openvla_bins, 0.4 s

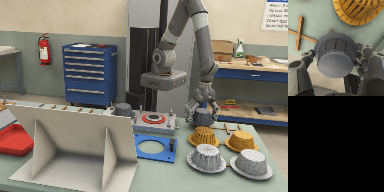R 306 118 1241, -4 95 32, -98 2 -18, 128, tips 0 -78 176, 30 68 179, 0 74 178, -30 68 179. Base. Camera 549, 4 -95 -32

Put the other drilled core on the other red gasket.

79 87 115 129 115 125 190 128 128 128 128 128 128 128 128 128 128 128 128 128 128 128
